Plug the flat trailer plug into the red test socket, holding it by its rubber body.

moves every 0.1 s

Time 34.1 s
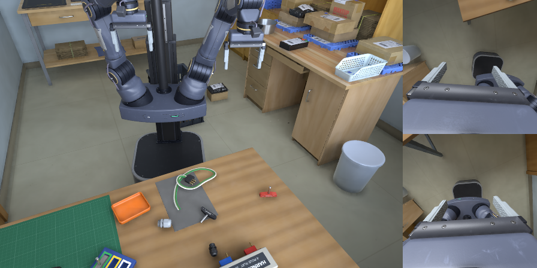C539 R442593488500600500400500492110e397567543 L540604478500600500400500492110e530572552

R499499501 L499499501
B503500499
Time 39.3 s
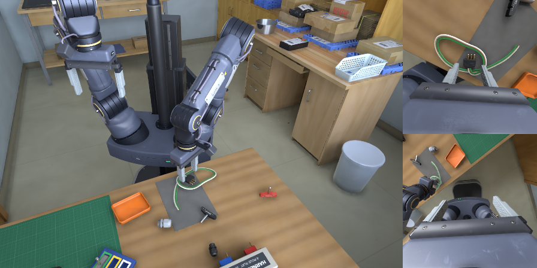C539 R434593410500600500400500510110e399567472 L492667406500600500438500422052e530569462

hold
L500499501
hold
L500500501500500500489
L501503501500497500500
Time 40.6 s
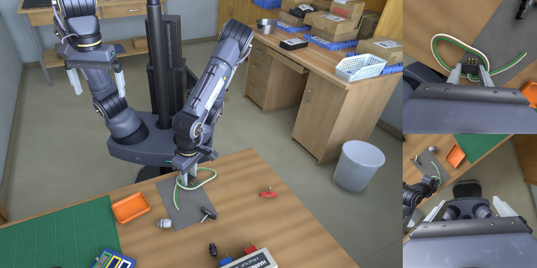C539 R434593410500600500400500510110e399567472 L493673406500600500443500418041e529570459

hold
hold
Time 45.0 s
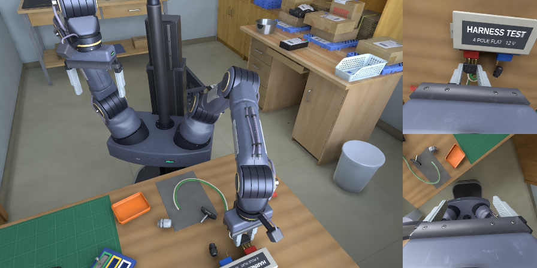C539 R434593410500600500400500510110e399567472 L531667346500600500409500460031e530591423

L501499497
L502499498499500500500
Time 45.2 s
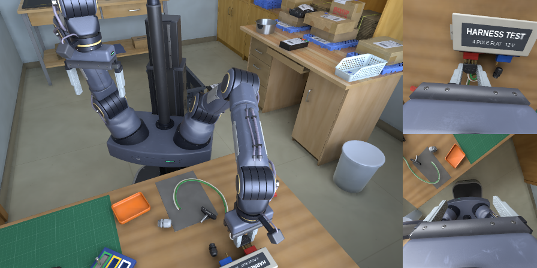C539 R434593410500600500400500510110e399567472 L531667346500600501409500460031e530592422

L502499497
L502499496498500499500
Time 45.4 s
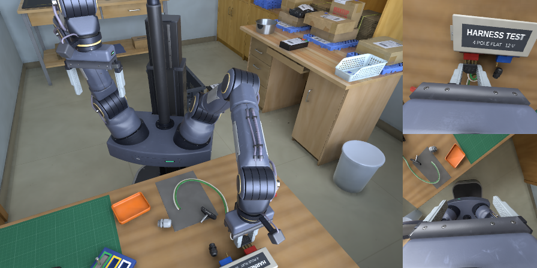C539 R434593410500600500400500510110e399567472 L532667346500600500408500460031e530592422

L502499495
L502499495
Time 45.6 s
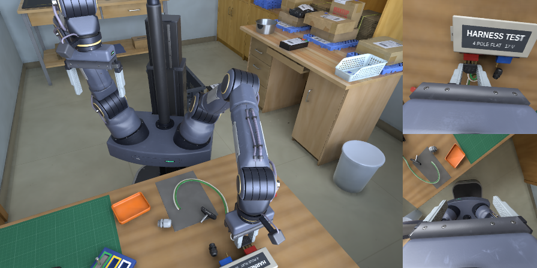C539 R434593410500600500400500510110e399567472 L532667346500600500408500460031e530592422

L502499495
L502498496
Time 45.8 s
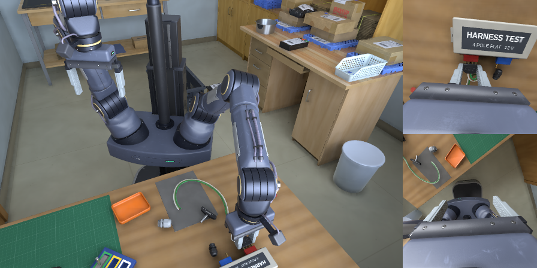C539 R434593410500600500400500510110e399567472 L532667345500600500408500460031e530593422

hold
hold
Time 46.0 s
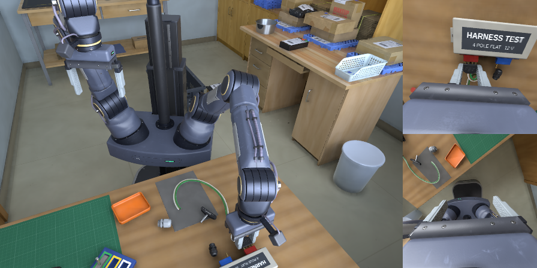C539 R434593410500600500400500510110e399567472 L532667345500600500408500460031e530593421

L502499495
L503499493497500499500
L504499491
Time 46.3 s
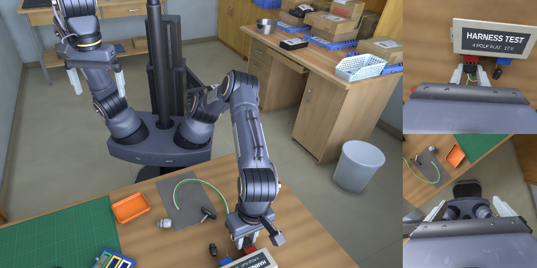C539 R434592410500600500400500510110e400567472 L532667345500600500408500460031e530593421

L504499490
L505499489496500499500
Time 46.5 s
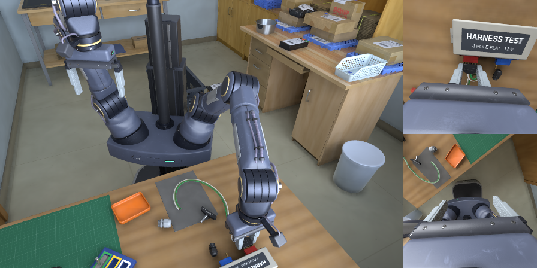C539 R434592410500600500400500510110e400567472 L532667344500600501408500460031e530594420

L505499488
L506499487
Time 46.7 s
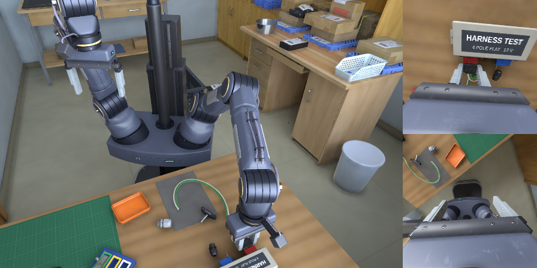C539 R434592410500600500400500510110e400567472 L532667344500600501408500460031e530595420

L505498489
L505499489
